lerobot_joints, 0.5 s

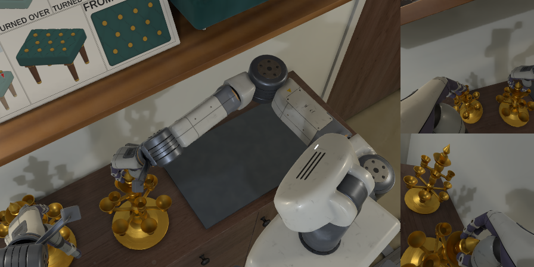R joints 98 7 -91 97 63 -74 69, 514 131 296, 0 0 -100, 90 43 -1, 21, tips 15 29 124, 24 65 125, 6 65 125, -10 41 58, -21 40 52. L joints 84 84 -32 113 105 -96 41, 400 360 521, 0 -34 -94, -100 0 0, 96, tips 15 12 123, 21 -106 124, 4 -106 125, -13 -107 122, -28 -104 102. Torso joints 749. Base. Camera -28 391 1351, 41 -39 -83, -68 -73 1
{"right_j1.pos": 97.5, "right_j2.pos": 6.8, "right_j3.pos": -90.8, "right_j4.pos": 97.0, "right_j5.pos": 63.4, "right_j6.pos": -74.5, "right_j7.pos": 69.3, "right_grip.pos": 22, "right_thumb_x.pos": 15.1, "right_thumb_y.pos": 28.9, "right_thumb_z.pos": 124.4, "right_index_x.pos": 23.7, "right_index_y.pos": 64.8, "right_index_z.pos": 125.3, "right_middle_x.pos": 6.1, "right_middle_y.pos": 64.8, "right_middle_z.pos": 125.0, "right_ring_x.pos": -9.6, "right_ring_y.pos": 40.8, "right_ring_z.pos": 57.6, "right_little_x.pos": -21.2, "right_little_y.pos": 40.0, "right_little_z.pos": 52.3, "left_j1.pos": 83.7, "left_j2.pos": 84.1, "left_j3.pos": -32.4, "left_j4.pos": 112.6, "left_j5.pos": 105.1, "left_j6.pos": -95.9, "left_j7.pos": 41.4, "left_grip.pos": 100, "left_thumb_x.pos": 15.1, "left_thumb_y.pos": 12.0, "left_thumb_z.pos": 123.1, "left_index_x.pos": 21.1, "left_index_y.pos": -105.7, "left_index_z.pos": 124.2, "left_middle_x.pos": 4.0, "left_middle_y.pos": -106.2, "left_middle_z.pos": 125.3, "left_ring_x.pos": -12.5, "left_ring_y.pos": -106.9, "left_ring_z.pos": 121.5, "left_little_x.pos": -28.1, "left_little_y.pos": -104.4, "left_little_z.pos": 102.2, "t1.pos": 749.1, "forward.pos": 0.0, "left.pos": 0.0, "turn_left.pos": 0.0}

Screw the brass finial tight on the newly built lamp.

{"right_j1.pos": 99.4, "right_j2.pos": -9.7, "right_j3.pos": -92.8, "right_j4.pos": 80.8, "right_j5.pos": 67.1, "right_j6.pos": -105.6, "right_j7.pos": 116.7, "right_grip.pos": 20, "right_thumb_x.pos": 15.7, "right_thumb_y.pos": 28.5, "right_thumb_z.pos": 124.5, "right_index_x.pos": 24.0, "right_index_y.pos": 65.2, "right_index_z.pos": 125.0, "right_middle_x.pos": 6.1, "right_middle_y.pos": 63.6, "right_middle_z.pos": 125.0, "right_ring_x.pos": -9.7, "right_ring_y.pos": 40.6, "right_ring_z.pos": 56.9, "right_little_x.pos": -21.5, "right_little_y.pos": 39.9, "right_little_z.pos": 52.5, "left_j1.pos": 83.7, "left_j2.pos": 84.1, "left_j3.pos": -32.5, "left_j4.pos": 112.8, "left_j5.pos": 105.0, "left_j6.pos": -95.8, "left_j7.pos": 41.5, "left_grip.pos": 100, "left_thumb_x.pos": 15.1, "left_thumb_y.pos": 12.0, "left_thumb_z.pos": 123.1, "left_index_x.pos": 21.1, "left_index_y.pos": -105.7, "left_index_z.pos": 124.2, "left_middle_x.pos": 4.0, "left_middle_y.pos": -106.2, "left_middle_z.pos": 125.3, "left_ring_x.pos": -12.5, "left_ring_y.pos": -106.9, "left_ring_z.pos": 121.5, "left_little_x.pos": -28.1, "left_little_y.pos": -104.4, "left_little_z.pos": 102.2, "t1.pos": 749.9, "forward.pos": 0.0, "left.pos": 0.0, "turn_left.pos": 0.0}
